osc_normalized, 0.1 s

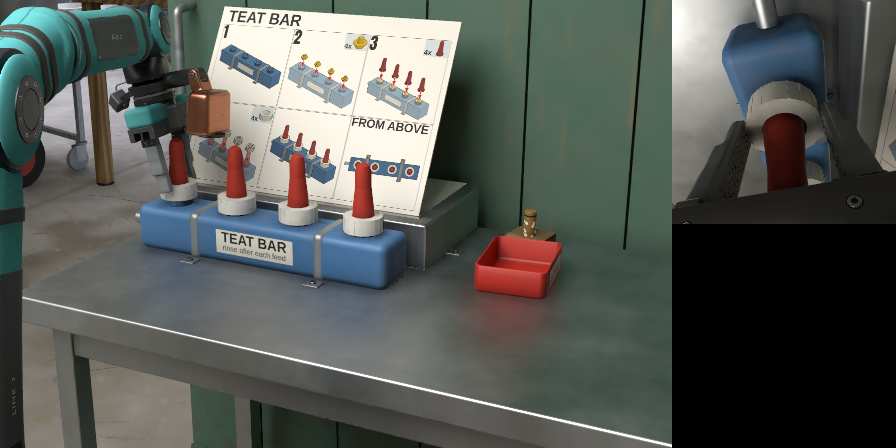R 687 246 107, 3 -24 -97, 99 14 0, 55. Camera -518 -839 583, 79 52 -32, 55 -84 -1

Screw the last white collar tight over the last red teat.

[0.004, -0.001, 0.000, -0.005, 0.009, -0.351, 0.14]
